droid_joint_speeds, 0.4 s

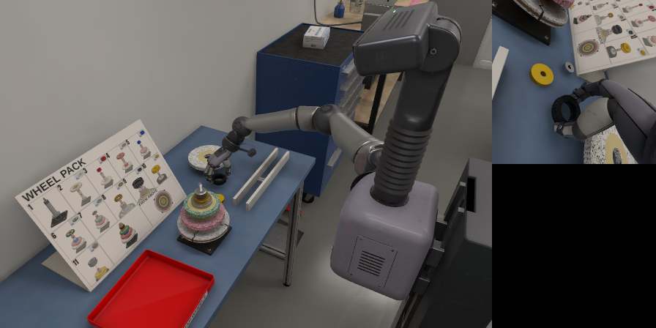R joints 93 51 66 64 -45 -48 -60, 596 -252 34, -1 1 -100, 61 79 0, 44, tips 15 11 105, 20 68 105, 6 68 105, -9 36 47. Torso joints 727. Base. Camera 49 566 806, 38 -71 -59, -88 -47 0

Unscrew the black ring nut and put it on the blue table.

[-0.05, -0.01, -0.01, -0.01, 0.02, 0.08, -0.03, 0.64, -0.005, -0.001, 0.000, 0.000, 0.000, 0.000, 0.000, 0.000, 0.000, 0.000, 0.000, 0.000, 0.000, 0.000, 0.000, 0.000]
